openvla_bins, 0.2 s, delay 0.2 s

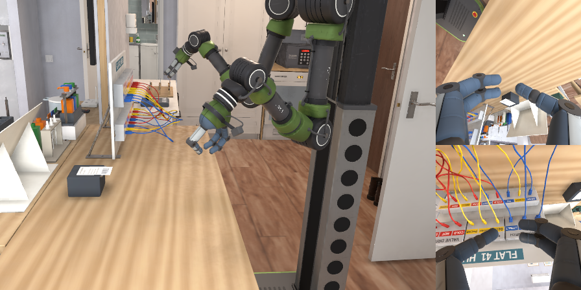R -239 -319 1824, -67 73 14, 13 31 -94, 30, tips 0 -24 129, 12 23 131, -12 23 130. L -38 19 1052, -29 81 52, -69 20 -70, 21, tips 0 19 129, 12 -19 130, -12 -18 131. Base. Camera 1429, 5 -95 -31

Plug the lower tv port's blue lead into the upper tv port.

128 127 128 128 128 128 61 128 128 128 128 128 128 128 128 128 128 128 128 128 128 128 42 128 128 128 128 128 128 128 128 128 128 128 128
